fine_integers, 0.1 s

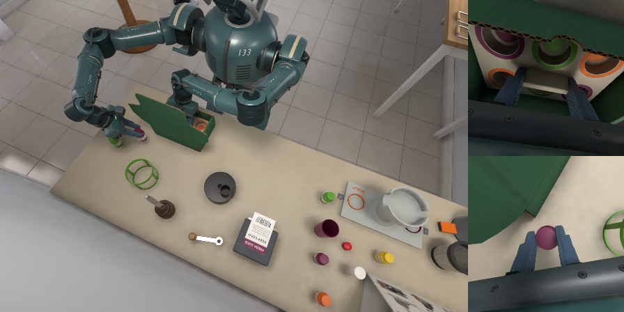R 468 -237 878, -34 36 -87, 75 67 -1, 28. L 346 -111 827, 33 -1 -94, 1 100 -1, 58. Base. Camera 723 274 1612, -38 -15 -91, -40 92 1
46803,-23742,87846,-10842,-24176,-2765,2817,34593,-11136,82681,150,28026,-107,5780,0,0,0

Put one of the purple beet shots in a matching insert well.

46806,-23736,87868,-10836,-24175,-2765,2371,34684,-11116,82392,143,28019,-101,5200,-11,3,-1
